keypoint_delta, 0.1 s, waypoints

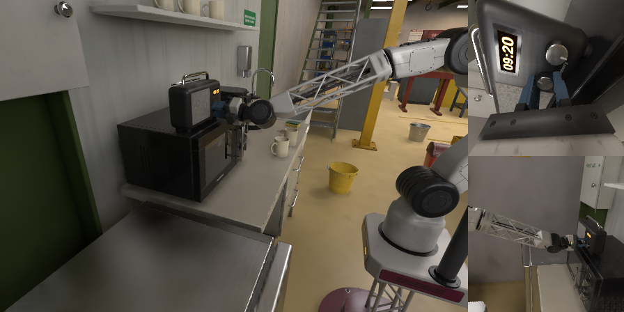R -63 243 974, -93 0 38, 17 89 42, 27. Camera 575, 1 41 91, 100 -2 0

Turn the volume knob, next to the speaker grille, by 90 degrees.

R500495499509524524490480477
